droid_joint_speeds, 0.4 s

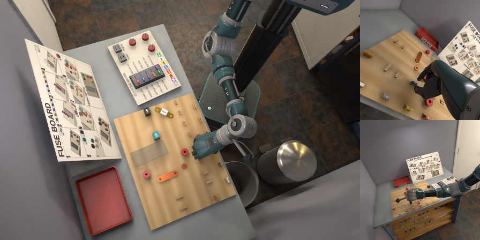R joints 29 9 -33 80 -18 -90 75, 605 -127 49, 4 -5 -100, 67 -74 6, 6, tips 15 32 124, 16 62 125, 6 44 74, -10 40 66, -21 39 59. Torso joints 872. Base. Camera 839 -220 1045, -32 -3 -95, -33 94 8

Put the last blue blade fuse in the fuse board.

[-0.01, -0.02, 0.01, -0.11, -0.02, 0.09, 0.05, 0.94, 0.000, 0.000, 0.000, 0.000, 0.000, 0.000, 0.000, 0.000, 0.000, 0.000, 0.000, 0.000, 0.000, 0.000, 0.000, 0.000, 0.000, 0.000, 0.000]
